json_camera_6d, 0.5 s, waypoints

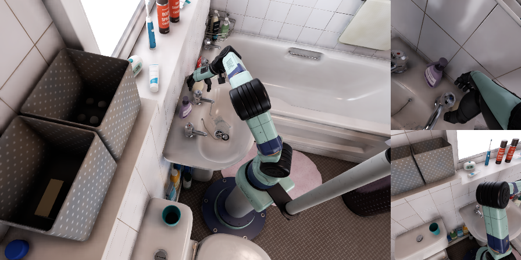R 21 -204 1194, -6 50 87, -100 -9 -1, 72, tips 15 3 125, 21 92 126, 4 89 126, -13 87 123, -29 90 109. Camera 1880, 5 -48 -88
{"arm": {"position": [0.021, -0.204, 1.194], "rotation": [-0.073, 0.864, -0.499, -0.996, -0.092, -0.013], "gripper": 0.072, "thumb": [0.015, 0.003, 0.125], "index": [0.021, 0.092, 0.126], "middle": [0.004, 0.089, 0.126], "ring": [-0.013, 0.087, 0.123], "little": [-0.029, 0.090, 0.109]}}

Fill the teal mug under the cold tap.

{"arm": {"position": [0.064, -0.144, 1.095], "rotation": [-0.001, 0.684, -0.730, -0.998, -0.051, -0.047], "gripper": 0.096, "thumb": [0.015, -0.013, 0.123], "index": [0.021, 0.106, 0.123], "middle": [0.004, 0.106, 0.126], "ring": [-0.013, 0.107, 0.121], "little": [-0.029, 0.105, 0.102]}}
